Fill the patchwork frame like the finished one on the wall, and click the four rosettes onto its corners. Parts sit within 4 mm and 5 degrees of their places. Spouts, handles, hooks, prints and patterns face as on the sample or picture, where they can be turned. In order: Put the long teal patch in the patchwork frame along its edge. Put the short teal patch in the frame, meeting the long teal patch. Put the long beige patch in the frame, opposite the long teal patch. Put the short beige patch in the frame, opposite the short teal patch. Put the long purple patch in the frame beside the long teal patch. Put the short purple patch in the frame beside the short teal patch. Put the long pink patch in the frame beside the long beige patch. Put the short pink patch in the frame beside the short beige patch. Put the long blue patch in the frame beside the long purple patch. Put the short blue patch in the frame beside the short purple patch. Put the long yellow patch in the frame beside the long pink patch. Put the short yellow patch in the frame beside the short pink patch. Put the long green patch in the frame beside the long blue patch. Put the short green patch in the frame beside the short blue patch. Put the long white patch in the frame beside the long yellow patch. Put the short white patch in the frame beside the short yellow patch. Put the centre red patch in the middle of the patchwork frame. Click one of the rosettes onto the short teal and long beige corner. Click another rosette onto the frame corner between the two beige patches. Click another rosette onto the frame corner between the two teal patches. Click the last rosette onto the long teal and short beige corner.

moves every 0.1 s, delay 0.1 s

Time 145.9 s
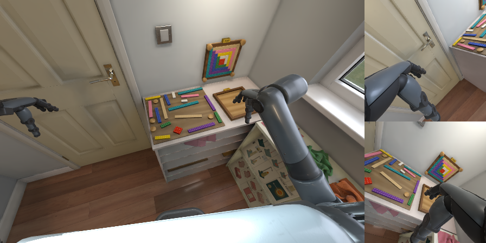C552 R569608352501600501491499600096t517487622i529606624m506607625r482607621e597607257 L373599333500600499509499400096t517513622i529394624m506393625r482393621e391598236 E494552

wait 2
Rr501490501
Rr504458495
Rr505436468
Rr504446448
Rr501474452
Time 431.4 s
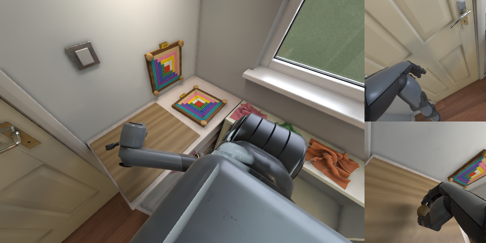C550 R456636343501600500474500597028t516524623i525568625m506569624r487542556e545618300 L340599217501600500576499435096t517513622i529394623m506393625r482393621e420598159 E450551

R522500547e515493512
R521500547e513493513
R521500548e512492513
R522500548e510492513
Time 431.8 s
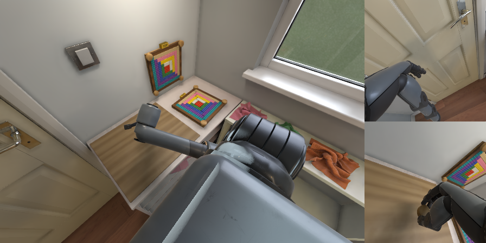C550 R465636361502600500474500597028t516524623i525568625m506569624r487542556e549616304 L340599217501600500576499435096t517513622i529394623m506393625r482393621e420598159 E450551

R522500548e509492514
R522500548e507491515
R521500548e505490515
R521501547e504490516
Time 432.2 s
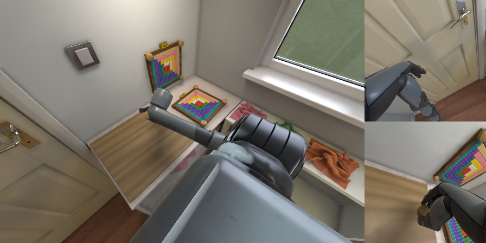C550 R476636385501600500474500597028t516524623i525568625m506569624r487542556e553611312 L340599217501600500576499435096t517513622i529394623m506393625r482393621e420598159 E450551

R522502547
R522502547
R520505543
R517509537
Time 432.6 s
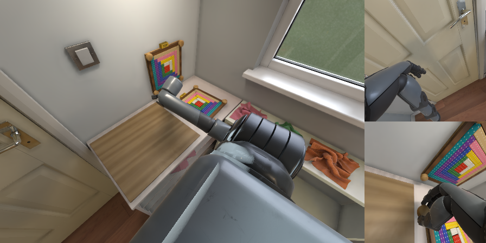C550 R485637405501600500474500597028t516524623i525568625m506569624r487542556e554606319 L340599217501600500576499435096t517513622i529394623m506393625r482393621e420598159 E450551

R511513523
R504515510
R501511502
R500505499
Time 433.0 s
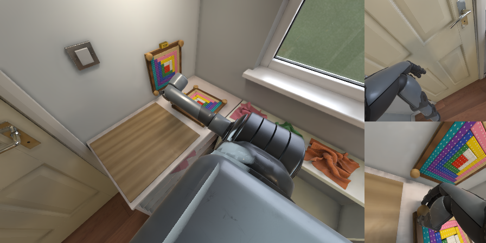C550 R490642413501600500474500597028t516524623i525568625m506569624r487542556e553606321 L340599217501600500576499435096t517513622i529394623m506393625r482393621e420598159 E450551

hold
hold
hold
R500503500500500501500
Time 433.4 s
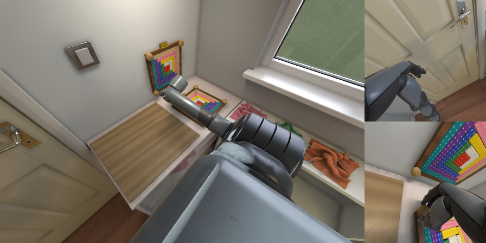C550 R490643413501600501474500597028t516524623i525568625m506569624r487542556e553606321 L340599217501600500576499435096t517513622i529394623m506393625r482393621e420598159 E450551

R501505500
R501504500
R500503500
R500503500
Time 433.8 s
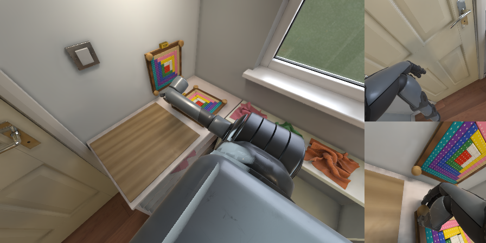C550 R490644413501600501474500597028t516524623i525568625m506569624r487542556e553606320 L340599217501600500576499435096t517513622i529394623m506393625r482393621e420598159 E450551

R500503500
R500503500
R500503499
R500502499
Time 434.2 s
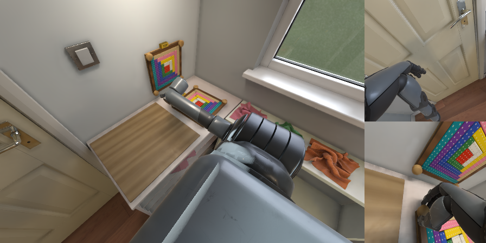C550 R490646413501600501474499597028t516524623i525568625m506569624r487542556e553606320 L340599217501600500576499435096t517513622i529394623m506393625r482393621e420598159 E450551

hold
hold
hold
R500501500
R500502500t502515497i499492498m500493498r500501500
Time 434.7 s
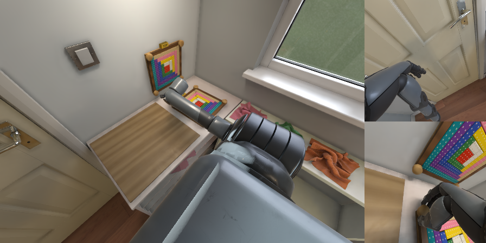C550 R490646413501600501474499597028t516524623i525568625m506570624r487542556e553606320 L340599217501600500576499435096t517513622i529394623m506393625r482393621e420598159 E450551

Rt501505499i500497499m500497499r500501500
R500501499t500499500i500501500m500501500r500499500
Rt500499500i500501500m500501500r500499500
Rt500498500i500502500m500502500
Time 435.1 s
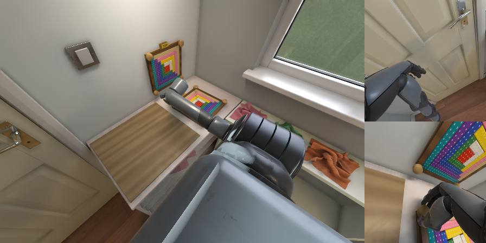C550 R490647413501600501474499597030t516523623i526569625m506571625r486542556e553607320 L340599217501600500576499435096t517513622i529394623m506393625r482393621e420598159 E450551

Rt500498500i500502500m500502500
Rt500497500i500503500m500503500
Rt500498500
Ri500503500m500501500r500500502
Rr500499505
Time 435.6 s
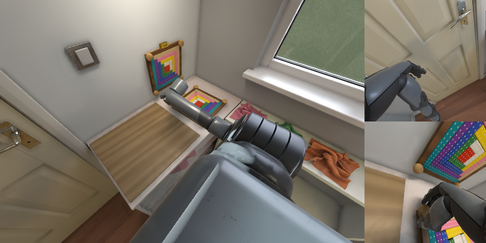C550 R490647413501600501474500597037t516520623i526573625m506575625r487542556e553607320 L340599217501600500576499435096t517513622i529394623m506393625r482393621e420598159 E450551

R500499501r500499507
R500496501r500498506
R500492500r500499505
R500491500
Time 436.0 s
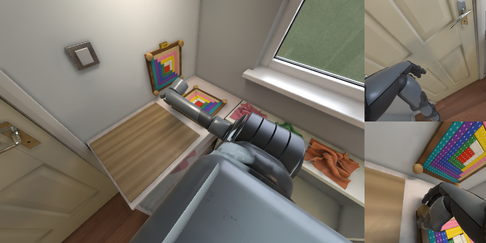C550 R490646413500600501474500597038t516520623i526574625m506574625r487540563e553606320 L340599217501600500576499435096t517513622i529394623m506393625r482393621e420598159 E450551

R500492500t501500500r500500502
R500495500
Rr500500501
hold
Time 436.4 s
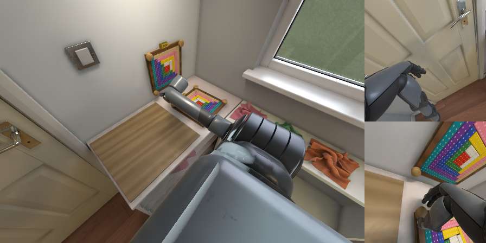C550 R490643413500600501474499597038t517520623i526574625m506574625r487540566e553606320 L340599217501600500576499435096t517513622i529394623m506393625r482393621e420598159 E450551

Rt500502500i500497500m500497500
Rt500507500i499491500m500491500
Rt500511500i499488500m500488500
Rt500511500i499488500m500488500
Rt500509501i499494500m500494500
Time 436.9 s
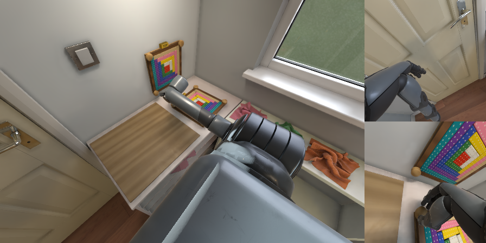C550 R490643413501600501474499597021t517527623i525565625m506565625r487540566e553606320 L340599217501600500576499435096t517513622i529394623m506393625r482393621e420598159 E450551

Rt500502501i500496500m500496500
Rt500503500
Rt500503499i500497499m500497499
Rt500502500i500499500m500499500
R501501501t500501500
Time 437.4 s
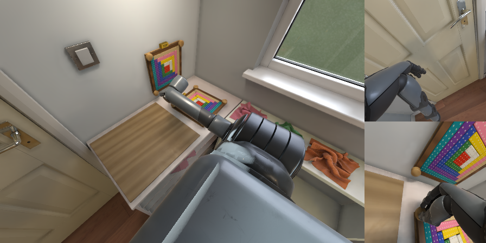C550 R490643413501600501474499597009t517534624i525559625m506559625r487540566e553606320 L340599217501600500576499435096t517513622i529394623m506393625r482393621e420598159 E450551

R501503501
R501506501
R501509500i500501500
R501511500
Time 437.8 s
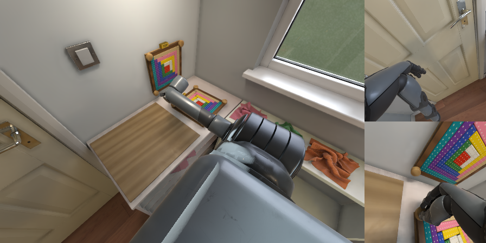C550 R490644414500600501474499597007t517534624i524558625m506558624r487540566e553606321 L340599217501600500576499435096t517513622i529394623m506393625r482393621e420598160 E450551

R501514500i500502500
Rm500502500
R501513500
R501509500i500503501m500502501
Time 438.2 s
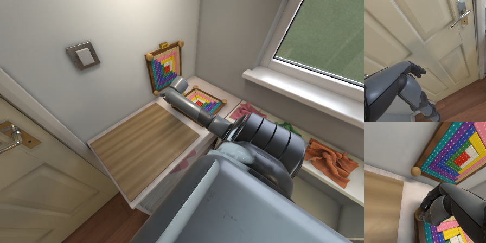C550 R490644415500600502474498597008t517534624i524558624m506558624r487540566e552606321 L339599217501600500576500435096t517513622i529394623m506393625r482393621e420598161 E450551

R501503500t500502499m500502501
R501497500
R501492500t500501500i500503501
R501488500t500499500i500501500
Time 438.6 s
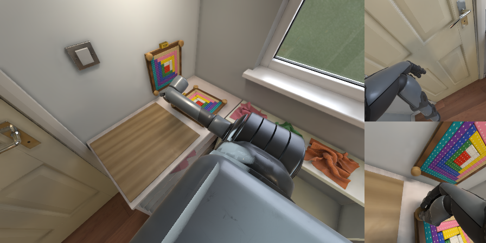C550 R490643413501600501474500597008t517535623i525560625m506560625r487540566e553606320 L340599217501600500576499435096t517513622i529394623m506393625r482393621e420598159 E450551

R500489499i500499500m500499500
hold
hold
hold
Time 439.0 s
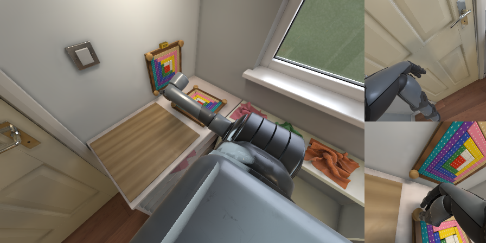C550 R490639414500600501474499597009t517534623i525560625m506559625r487540566e553605321 L340599217501600500576499435096t517513622i529394623m506393625r482393621e420598159 E450551

hold
R500493500
R500486500t500497501i500503500m500503500
R500479500t500491501i501508500m500509500
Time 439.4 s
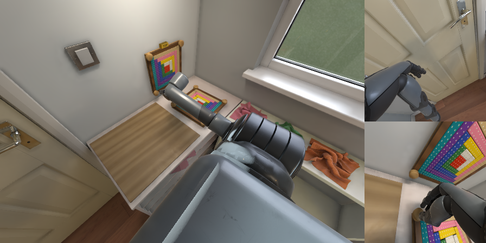C550 R490639414500600501474500597008t517534623i525560625m506559625r487540566e553605321 L340599217501600500576499435096t517513622i529394623m506393625r482393621e420598159 E450551

R501472500500499500500t500486500i501514500m500514500e504492508
R502466499500495500500t500483500i502516500m500517500e508489510
R504463496499491500500t500482500i502518500m500518500
R509463492499490500500t500481500i502518500m500518500
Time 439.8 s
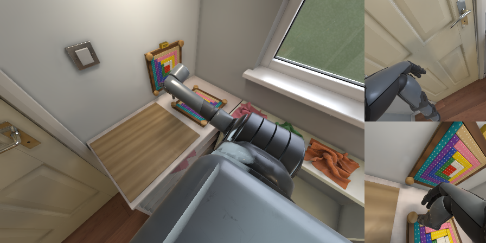C550 R490625413500600501469499595039t517520624i526575625m506575625r487540566e556601325 L340599217501600500576499435096t517513622i529394623m506393625r482393621e420598159 E450551

R515465487500490500500
R521473481500490500500
R524481477499490500500
R527489475499490500500
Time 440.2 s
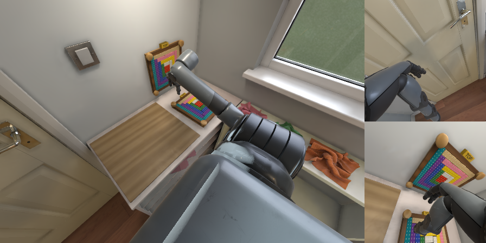C550 R497612406500600501455499589069t517504624i527590625m506590625r487540566e565598322 L340599217501600500576499435096t517513622i529394623m506393625r482393621e420598159 E450551

R529495473499490501500
R529499473499491500500
R528500474499491500500
R523501478499492500500
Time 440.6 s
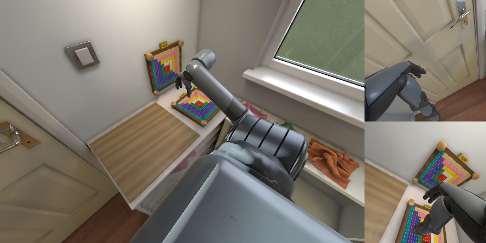C550 R509609394500600501442500582070t517503624i527590625m506590625r487540566e576599310 L340599217501600500576499435096t517513622i529394623m506393625r482393621e419598159 E450551

R518501483499494500500
R512501489
R507501493499498500500
R503500497
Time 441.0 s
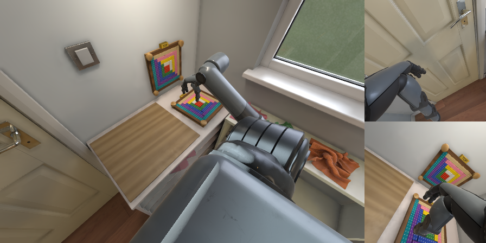C550 R516610388500600500436500577070t517503624i527590625m506590625r487540566e579600304 L340599217501600500576499435096t517513622i529394623m506393625r482393621e420598159 E450551

hold
R500500500500500500500
hold
hold
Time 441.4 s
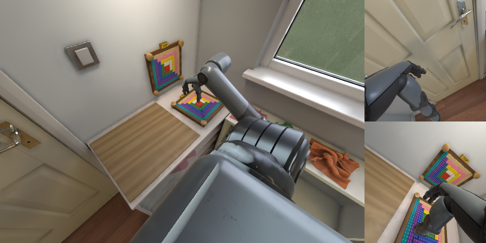C550 R516609387500600500435500576070t517503624i527590625m506590625r487540566e580600304 L340599217501600500576499435096t517513622i529394623m506393625r482393621e420598159 E450551

hold
hold
hold
hold
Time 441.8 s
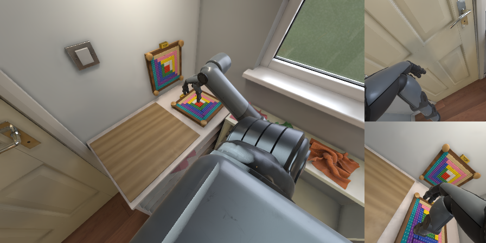C550 R516609387500600500436500576070t517503624i527590625m506590625r487540566e580600304 L340599217501600500576499435096t517513622i529394623m506393625r482393621e420598159 E450551

hold
hold
hold
hold
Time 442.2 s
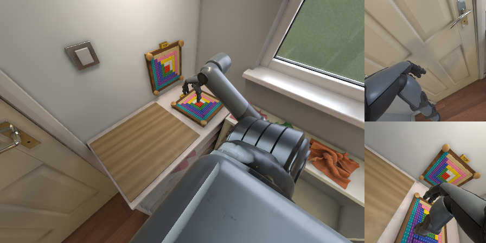C550 R516609387500600500436500576070t517503624i527590625m506590625r487540566e580600304 L340599217501600500576499435096t517513622i529394623m506393625r482393621e420598159 E450551

done
